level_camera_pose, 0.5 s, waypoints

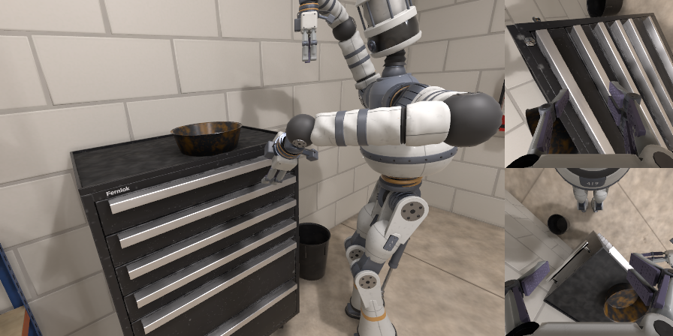R 199 -42 974, 0 100 0, -15 0 -99, 120. L 38 249 708, -26 60 75, -11 76 -64, 67. Camera 1174, -2 33 94, 100 7 0
R550490494500600500485500401120 L509562427474560575489576436067

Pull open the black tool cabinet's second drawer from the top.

L502576424458533584497593462052
